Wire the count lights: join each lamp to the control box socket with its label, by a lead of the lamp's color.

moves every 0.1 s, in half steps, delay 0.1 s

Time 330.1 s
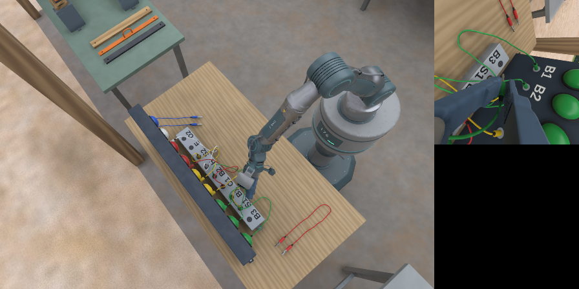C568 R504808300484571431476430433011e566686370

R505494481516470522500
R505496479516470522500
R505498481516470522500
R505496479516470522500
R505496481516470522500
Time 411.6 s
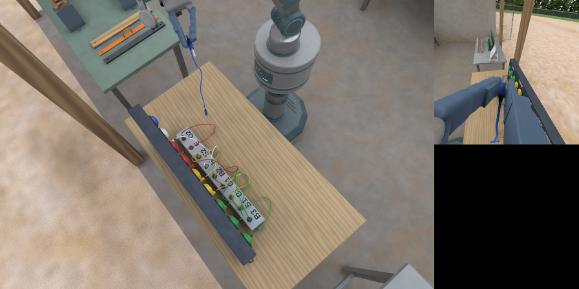C568 R459678396532548418405518474011e523662487

R560520435506502501500
R560518435506500501500
R559518438507500503500
R557518450505502503500
R557518462504504501500
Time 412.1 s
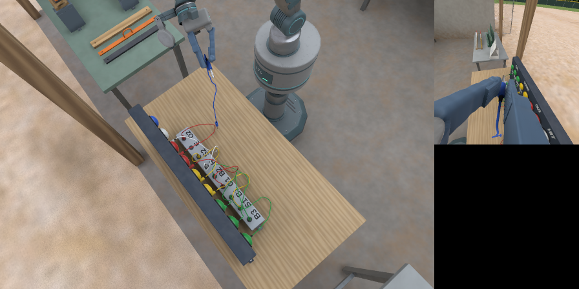C568 R474684379529554421404518477011e533660485

R556518481504508501500
R554518493507508503500
R553520501505508503500
R551520502505508503500
R554520493505506503500
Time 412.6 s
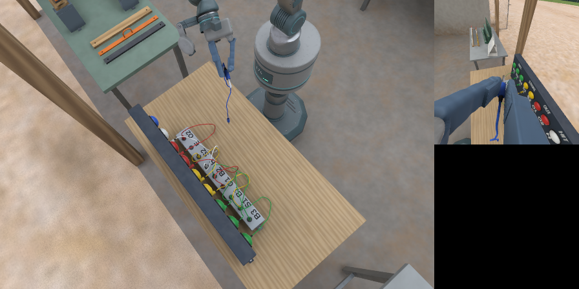C568 R488690376523557421403517484011e544657490

R556518485505504505500
R558520470503502506500
R558518460501500506500
R559518454501498504500
R556518456501498504500
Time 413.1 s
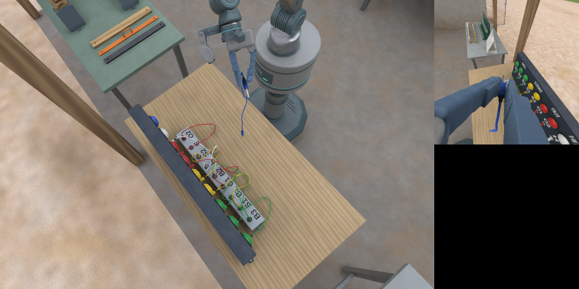C568 R501695368519560422402513486011e548656493

R540520473501502506500
R522518496501508506500
R509516517499512506500
R502520526499514506500
R498528527499516506500
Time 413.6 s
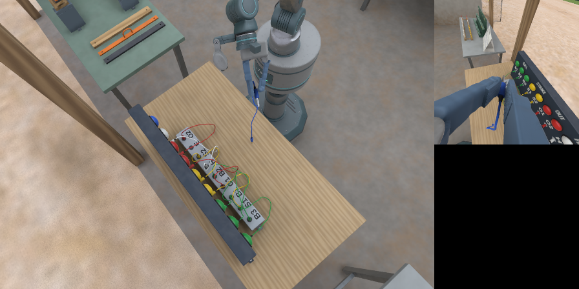C568 R508701366510561422401507493011e552656496

R496536525501520508500
R491546534502522510500
R484556549502524510500
R468564564501528508500
R453568571503530508500
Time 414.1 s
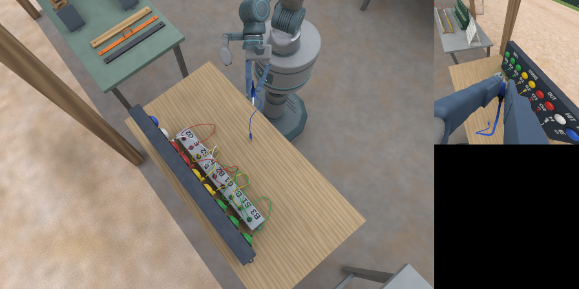C568 R504715376489561422401500513011e558656506

R445570570503532508500
R440572567504530510500
R439572563506530509500
R441572560506528509500
R440572556504528510500
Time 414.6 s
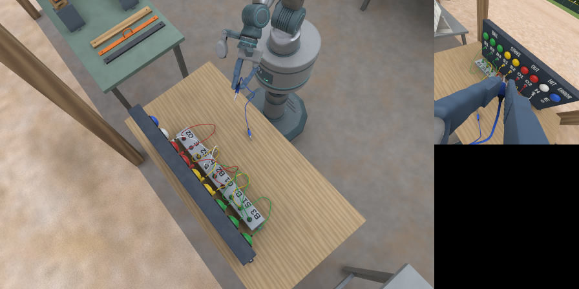C568 R489733392465562429408492538011e561657510

R440574552504526510500
R439572547505524507500
R440570540505522507500
R437570537503520508500
R436572533503518508500
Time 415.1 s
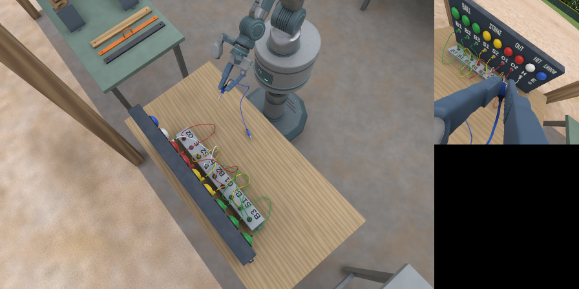C568 R474751402448561440418484555011e556656501

R436572527503518508500
R433572523503518508500
R432572517501516508500
R431572511499514508500
R430572505497512509500
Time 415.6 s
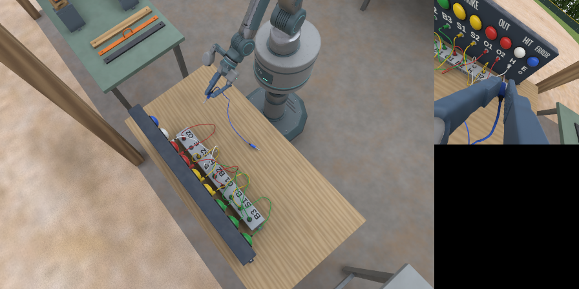C568 R457770407437558449428479566011e539659483

R427570502498512511500
R427568498496510511500
R426568496493510509500
R423568490489508510500
R420568485488508512500
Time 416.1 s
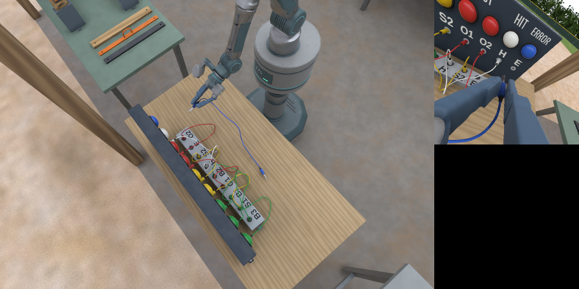C568 R438788405428550452435477573011e515671464

R419568479488506512500
R423564476487504510500
R438556482489502508500
R454546491493502505500
R465536494497502505500
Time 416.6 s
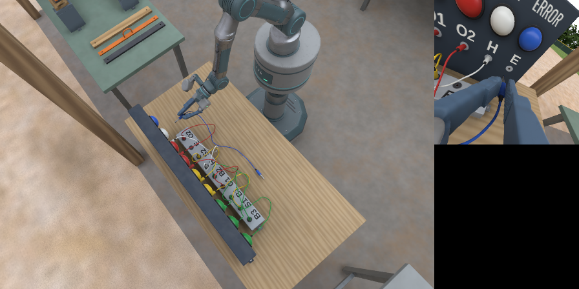C568 R420805400423540450440479577011e496690453

R465528494498504502500
R455522483497504505500
R441516471495502507500
R449510472
R471502484498500502500
